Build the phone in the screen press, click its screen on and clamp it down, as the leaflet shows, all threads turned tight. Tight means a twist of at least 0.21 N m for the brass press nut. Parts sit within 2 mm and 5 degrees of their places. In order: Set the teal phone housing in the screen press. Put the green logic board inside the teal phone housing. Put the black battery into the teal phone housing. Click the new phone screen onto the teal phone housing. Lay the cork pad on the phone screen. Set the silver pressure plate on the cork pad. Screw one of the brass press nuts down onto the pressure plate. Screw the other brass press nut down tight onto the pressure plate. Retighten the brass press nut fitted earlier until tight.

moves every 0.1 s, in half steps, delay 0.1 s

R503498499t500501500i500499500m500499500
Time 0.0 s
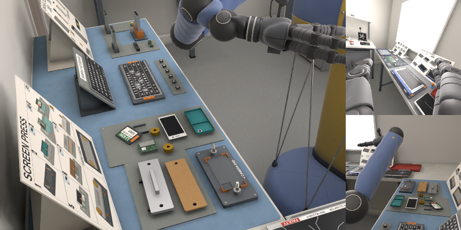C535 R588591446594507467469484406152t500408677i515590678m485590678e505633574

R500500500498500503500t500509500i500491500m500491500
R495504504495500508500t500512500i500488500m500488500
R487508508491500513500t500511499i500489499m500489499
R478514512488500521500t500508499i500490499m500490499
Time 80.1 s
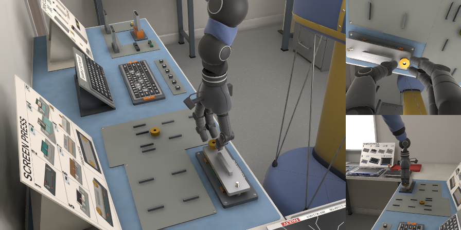C535 R518657447499600500438499579028t500474676i515524678m485525678e519500534

R503496502498394499500
R505500503498394499500e545472472
R502506504500392500500
R502508501500396500500
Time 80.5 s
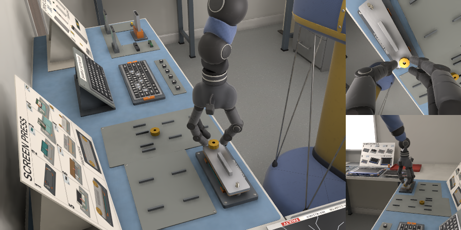C535 R519657448500600500400500509028t500474676i515524678m485525678e529492528

R502510501500402500500e518502483
R501508503500420500500e496512495
R501504503500454500500e491512499
R502498501
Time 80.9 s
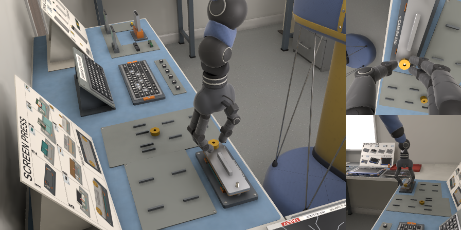C535 R518660448500600500416500445028t500474676i515524678m485525678e531492526

hold
hold
R503498499500502500500t500504500i500496500m500495500
R503498499500504500500e481516507
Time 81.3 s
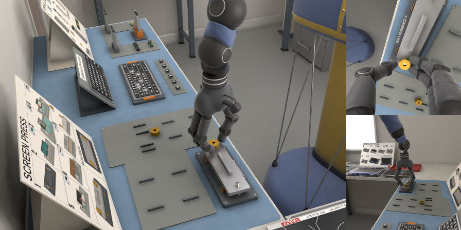C535 R519659448500600500417500444028t500474676i515524678m485524678e531492527

R503498499500504500500i500496501e473522511
R502498501500512500500i500499500m500498499e473522511
R503498499500550500500t500508497i500494498m500492497
R504500498500588500500t500515494i500489495m500488495
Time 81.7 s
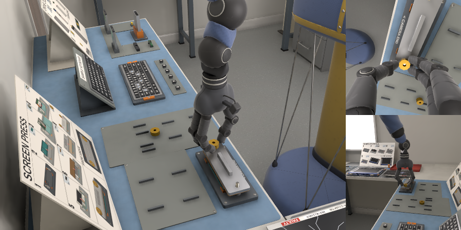C535 R518659448500600500412500452022t500477676i515521678m485522678e525496530

R504500498500606500500t500511495i500492496m500490496
R502498497500608500500t500512495i500491496m500489496
R502498497500604500500t500515493i500488495m500486495
R502496497502604501500t500518492i500486495m500484494
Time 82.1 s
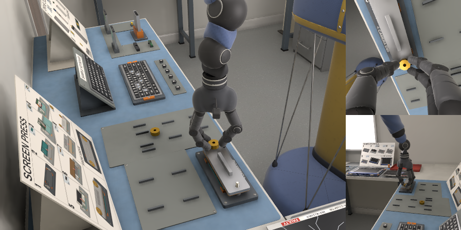C535 R519660447500600500404500529019t500479675i515520677m485521677e515505536

R502496497502604501500t500519492
R499498497499606502500t500520492i500484495m500483494e467546514
R499496497499602502500
R499496497500602500500
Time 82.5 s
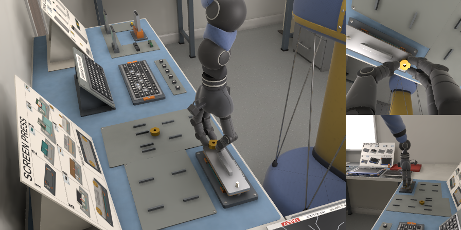C535 R518660447500600500454500589018t500480675i515520677m485520677e507514540

R499498497500604500500t500519492i500485494m500484494
R498498499500606500500t500517493i500486495m500485495e476550511
R500498500502604501500t500516493i500487495m500486495
R500498500502602501500t500515494i500488496
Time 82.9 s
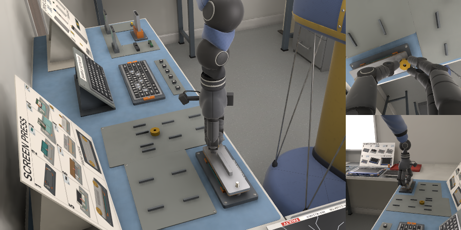C535 R517660447500600500531500595018t500480675i515520677m485520678e501524543

R499498502499598502500m500487496
R501498503499590502500e487528508
R501498503500584500500i500488496e496518499
R502498501502588501500t500514495
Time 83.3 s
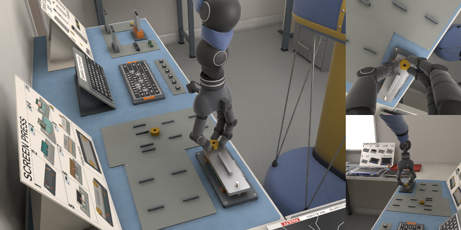C535 R517660447500600500586500551018t500480675i515520677m485520678e498530546

R501498503502592501500
R502498504500598500500e487542508
R502498504499600502500t500513495i500490496m500489496
R503498502499600502500t500512495
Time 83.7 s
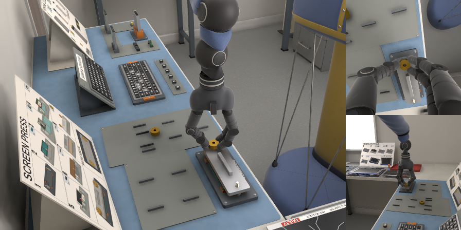C535 R517660448500600500598500482018t500479676i515520678m485520678e495539548

R503498502500598500500e493536503
R503498502502598501500m500490496
R506498502502596501500
R506498502500594500500t500513495i500489496m500488496
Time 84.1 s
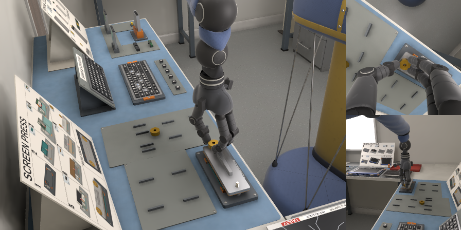C535 R517660448500600500560500420019t500480675i515520677m485521678e493546550

R506498502500596500500e495534504
R506498502500594500500t500514495i500488496m500487496
R506498499502596501500
R506498499502596501500e501528496
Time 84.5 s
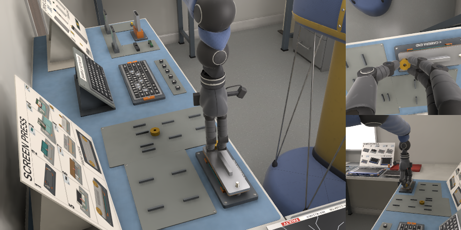C535 R518660448500600500491500400018t500480675i515520677m485521678e492553551

R506498499500594500500
R506498499500590500500e501508498
R504498498500586500500t500512495i500489496m500489496
R504498498500568500500
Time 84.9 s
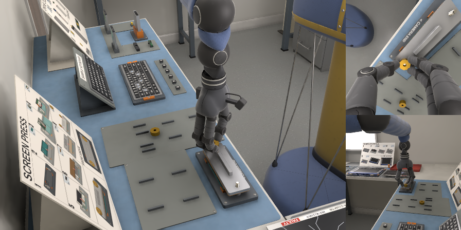C535 R518660448500600500429500430018t500479676i515520677m485520678e492556551

R503498499500536500500i500490496m500490496
Rm500490497
hold
hold
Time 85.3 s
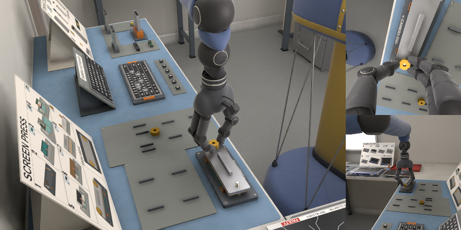C535 R518660448500600500414500449018t500479676i515520677m485520678e492558551

R503496499t500507497i500494498m500494498e502488497
R503494499500492500500t500501500i500499500m500499500e503470495
R502490501500460500500t500499500i500501500m500501500e503452495
R502484501500430500500t500498500i500502500m500503500e506454494
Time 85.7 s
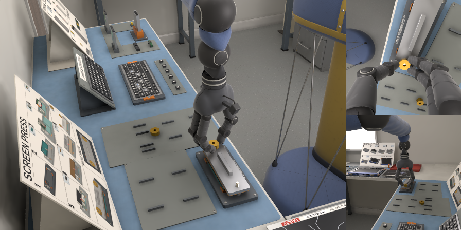C535 R518659448500600500422500438021t500478676i515522678m485521678e493551550

R502482501500414500500e505462496
R503490502500408500500t500498500e506474494
R498490499500406500500m500501500e506468494
R500500500500404500500t500498500i500501500m500501500e507474493
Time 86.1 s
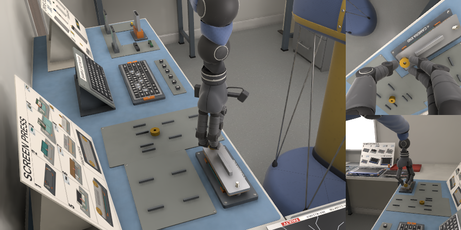C535 R518657448500600500479500402024t500476676i515523678m485523678e494543550

R498496499500404500500
R500496500500404500500t500498501i500502501e509468494
R500496500500404500500
R499498497500404500500i500501500
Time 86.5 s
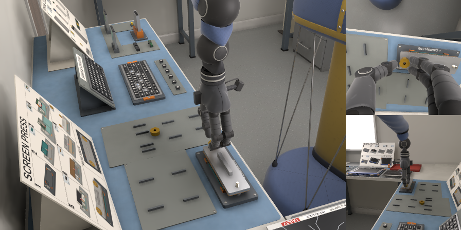C535 R517657448500600500550500413028t500474677i515524678m485524678e496535549

R499498497500404500500e513468487
R502498497500406500500
R502496497500412500500
R501498498500418500500e509490489
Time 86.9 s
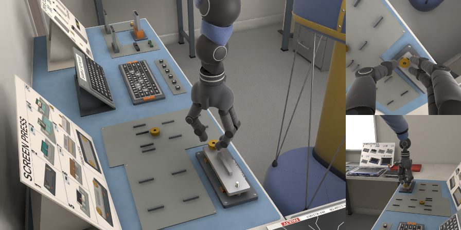C535 R517657448500600500594500467028t500474677i515524678m485524678e498528546

R501496498500414500500
R501498498500406500500
R503498495500400500500e522464481
R505498496500400500500
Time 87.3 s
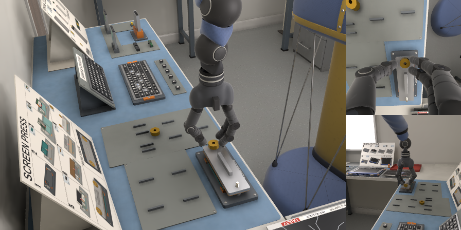C535 R517657447500600500593500536028t500474677i515524678m485524678e502522544

R505496496500398500500
R504498498500396500500e528464480
R504498498500396500500
R506496499500396500500e533458479
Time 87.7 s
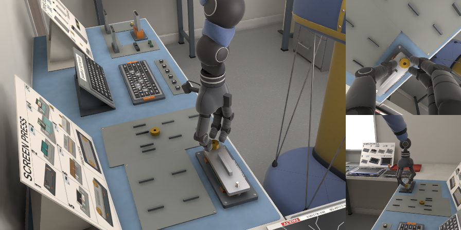C535 R517657447500600500541500591028t500474677i515524678m485524678e508513540

R507496500500394500500
R507496500500394500500
R506498499498394499500e536466478
R504498501498396499500
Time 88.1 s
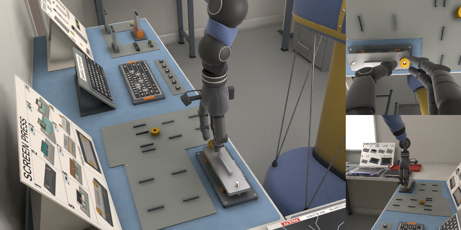C535 R518657447500600500462500593028t500474677i515524678m485524678e516503535

R503496502500394500500
R505496503500394500500
R505498503500392500500e549468470
R502502504500394500500
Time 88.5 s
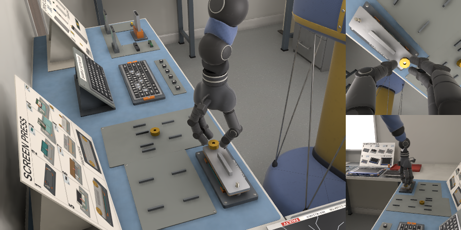C535 R519657447500600500406500535028t500474677i515524678m485524678e526494530

R502504501500404500500
R502508501500408500500e522500481
R501508503500408500500e503510492
R502508504501414498500e492516497
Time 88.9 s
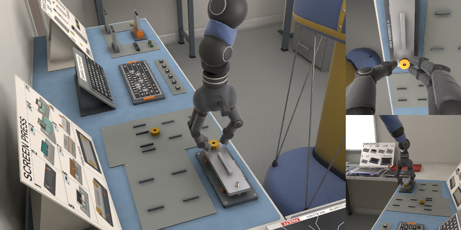C535 R519659448500600500407500464028t500474677i515525678m485524678e532492526

R502504501500448500500e492512497
R502500501500482500500
hold
hold
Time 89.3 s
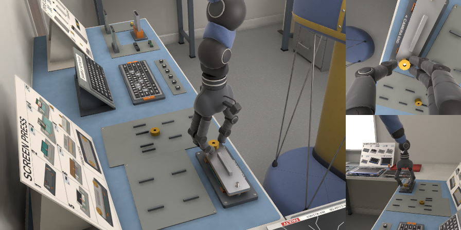C535 R518660448500600500418500443028t500474677i515525678m485524678e531492526

R503498499500504500500t500505500i500496500m500496500e489512502
Rm500495500e481516507
R503498499500504500500i500496500e478518507
R503498499500514500500t500502499i500499500m500498499e475522510
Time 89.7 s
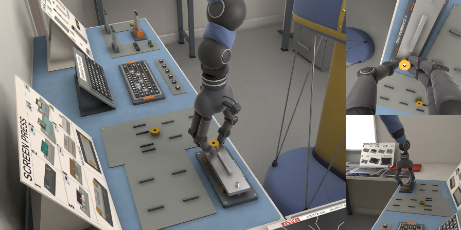C535 R519660448500600500417500445022t500478677i515522678m485522679e528494528

R503498499499550502500t500507497i500496498m500495498
R504498498499588502500t500510496i500494498m500492497
R502498497500604500500t500510496i500493497m500491497
R502498497500606500500t500513495i500490497m500488496
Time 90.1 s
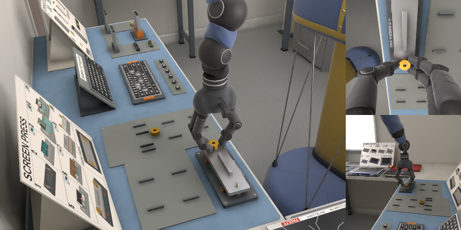C535 R519660447500600500400500498019t500479676i515521677m485521678e520500533

R502496497502606501500
R502496497502604501500t500515494i500489497m500487496
R502496497500604500500m500488496
R501496496500604500500t500514495i500490497
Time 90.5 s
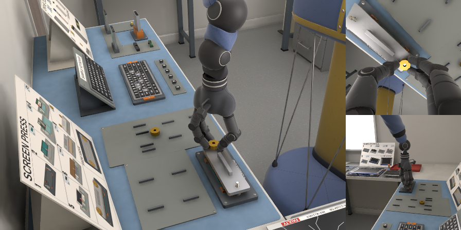C535 R518660447500600500429500571018t500480676i515520677m485521678e511510538

R499496497500606500500t500513495i500491497m500489496e471548512
R499498497499606502500t500512496
R501498498501606503500t500511496i500492497m500490497
R500496500500604500500
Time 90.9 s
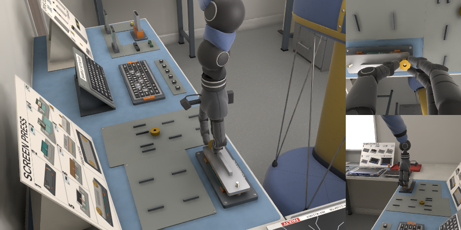C535 R518660447500600500502500600019t500479676i515520678m485521678e504520541

R500498500500604500500t500510496i500493497m500491497e478546512
R500498500500602500500
R500496500502598501500i500493498
R502498501502590501500e489532505
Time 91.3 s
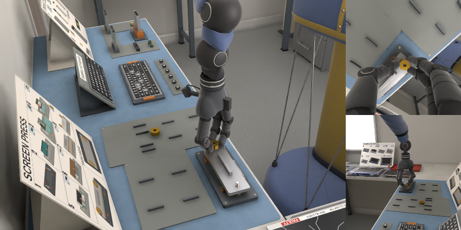C535 R517660447500600500571500571019t500480676i515520677m485521678e499529545

R502498501500584500500i500492498e493520503
R502496501499586502500
R502498501501594503500
R501498503500598500500e488542507
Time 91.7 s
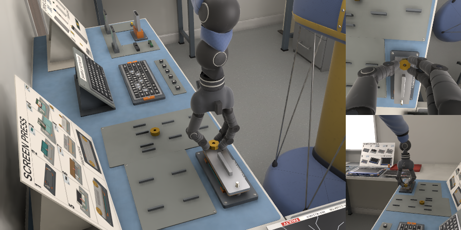C535 R517660447500600500599500510019t500479676i515520678m485521678e497535547

R503498502500600500500
R503498502500600500500
R503498502500598500500e492540504
R503498502502596501500
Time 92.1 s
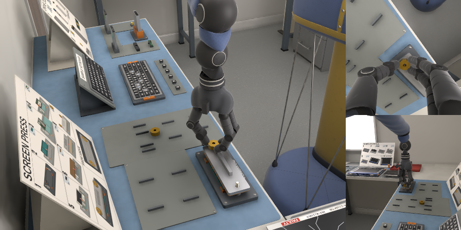C535 R517660448500600500579499439019t500479676i515520678m485521678e494543549

R504498501502596501500
R506498502500594500500e496534502
R506498502499596502500
R506498499502596501500
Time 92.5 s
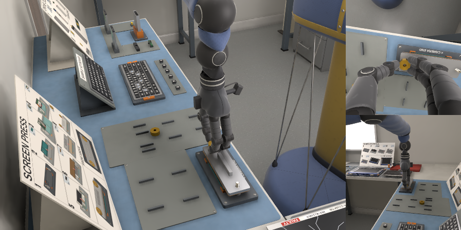C535 R518660448500600499518499402019t500479676i515520678m485521678e493550551

R506496499502596501500e499528497
R506498499500596500500
R506498499500596500500
R506496499500590500500
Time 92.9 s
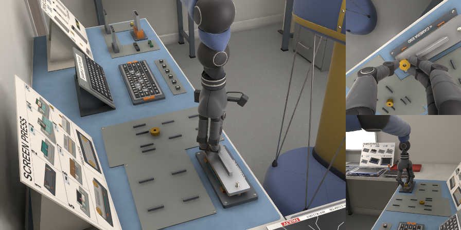C535 R518660448500600500448500415019t500479676i515520678m485521678e492557551

R506498499502586501500e503500492
R504498498502568501500
R504498498499534502500
R503496499500510500500
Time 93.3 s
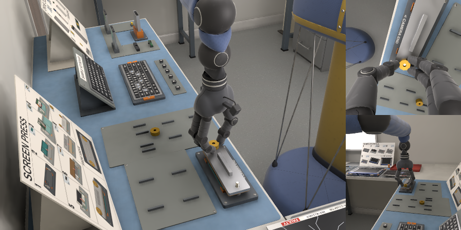C535 R518660448500600500414500448019t500479676i515520678m485521678e492557551

hold
hold
R503496499499498502500t500505498i500496498m500495498e498492499
R503494499499490502500t500501500i500499500m500499500
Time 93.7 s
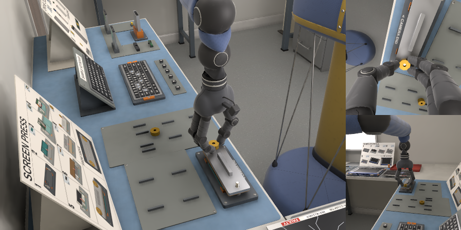C535 R518660448500600500414500448019t500479676i515520678m485521678e492557551

R502488501500460500500t500499500i500501500m500501500e506454494
R502482501501430498500t500498500i500503500m500503500e504442493
R502480501500414500500t500497500i500504500m500504500e504456498
R500486500500408500500t500497500e504464498
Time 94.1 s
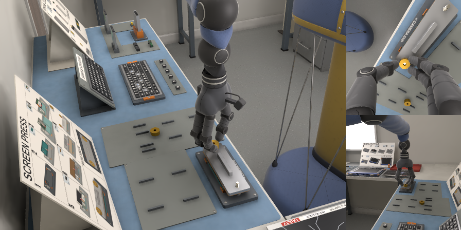C535 R518657448500600500446500416024t500477676i515523678m485523678e493546550

R501496503500402500500t500497500e506474494
R498494499500402500500t500498500m500501500
R500498500500404500500t500498500i500501500
R501498498500402500500e510466492
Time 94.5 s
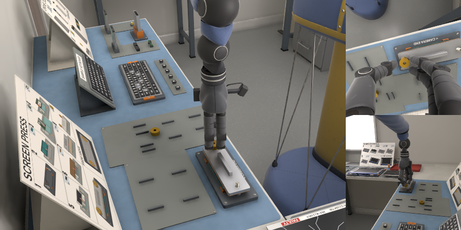C535 R518657448500600500518500402029t500474676i515525678m485525678e494540549

R498496499500404500500
R498496499500402500500
R501498498500402500500e514468485
R502498497500402500500
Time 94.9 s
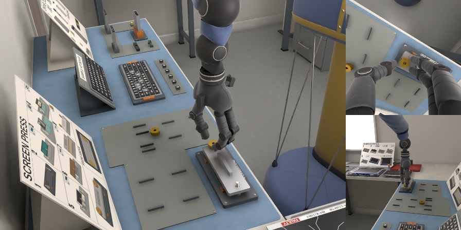C535 R517657448500600500580500440030t500473676i515526678m485525678e497531548

R502496497500402500500
R502498497500402500500e520464484
R502502497500402500500
R502506497500402500500
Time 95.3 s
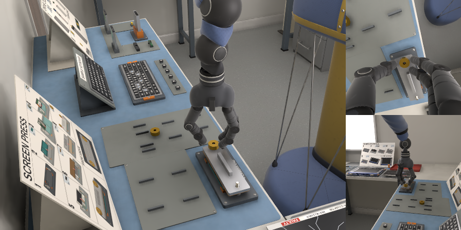C535 R517658447500600500599500511030t500473676i515526678m485525678e501523544

R502508497500432500500
R501508498e499514494
R503504499500496500500e493522500
R502502501
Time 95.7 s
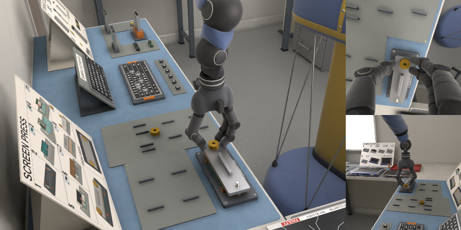C535 R517660447500600500592500540030t500473676i515526678m485525678e502523543

hold
hold
hold
R503500499t500502500i500497500m500497500
R503502499t500505500i500495500m500495500
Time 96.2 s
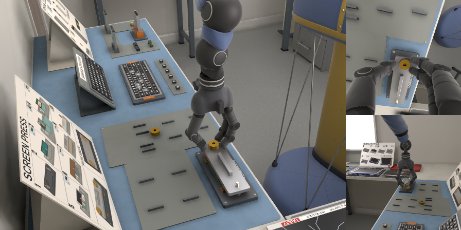C535 R517660447500600500592500540030t500473676i515525678m485525678e502523543

Ri500495500m500495500
R503498499499506502500t500504500i500496500m500496500
R503498499499536502500t500505498i500495498m500495498
R502498501500566500500t500512495i500490496m500490496
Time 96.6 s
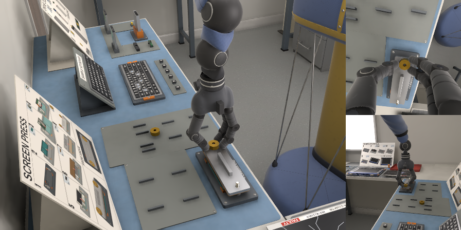C535 R517660447500600500596500529021t500478676i515522678m485521678e501525544

R502500501500580500500t500515493i500488495m500488495e486538507
R503498502500580500500t500513495
R503498502502582501500t500514494i500488496m500488496
R503498502502578501500t500516493i500487495m500487495e491534503
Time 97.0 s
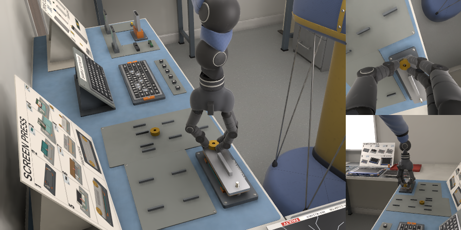C535 R517661448500600500595500468018t500480675i515520677m485519677e497533546

R504496501500548500500t500517493i500485495m500486495
hold
Ri500486495
hold
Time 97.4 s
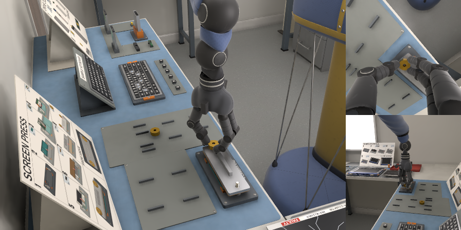C535 R517661448500600500586500449017t500480675i515519677m485519677e496535547

Rt500520491i500484494m500484494
R503498499500504500500t500526488i500479492m500479492
R503498499500510500500t500527487i500478491m500478491
R503496499502520501500
R504498501502528501500
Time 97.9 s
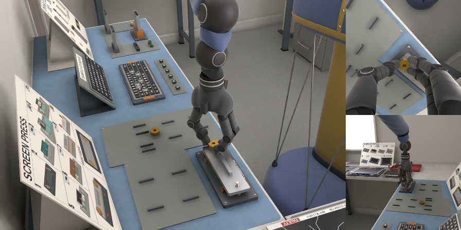C535 R517661448500600500582500443016t500480675i515519677m485519677e496536547

R504498501499530502500
R504496501499532502500
R503498499500532500500e501512496
R503498499500532500500e505496492
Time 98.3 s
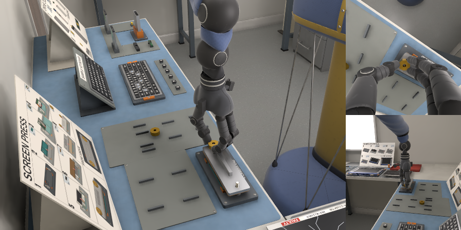C535 R517661448500600500567500425016t500480675i515518677m485519677e495538548

R503498499502532501500i500481492e508484491
R503498499502532501500
R503498499500526500500e500502500
R503496499500518500500
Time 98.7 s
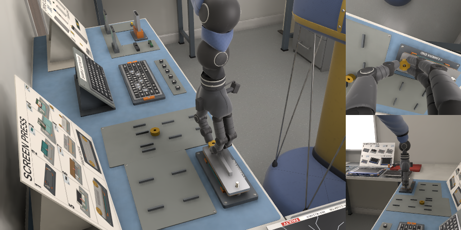C535 R518661448500600500550500413016t500480675i515518677m485519677e496536548

R503496499500510500500
hold
hold
R503498499502506501500
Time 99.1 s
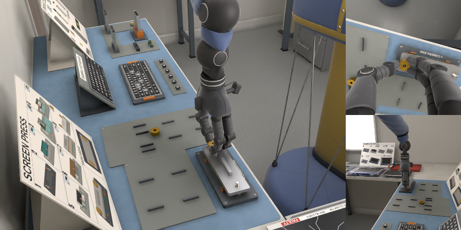C535 R518661448500600500546499411016t500480675i515518677m485519677e496536548

R503498499502512501500
R503496499500518500500
R503496499500522500500
R503498499500520500500
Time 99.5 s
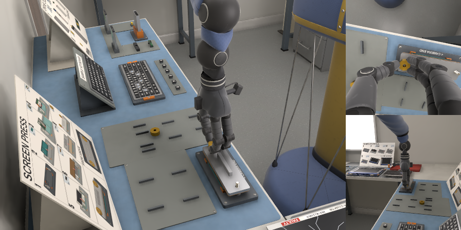C535 R518661448500600500536500407016t500480675i515518677m485520677e496537548

R503498499500518500500
hold
hold
Rt500520492i500486495m500483494
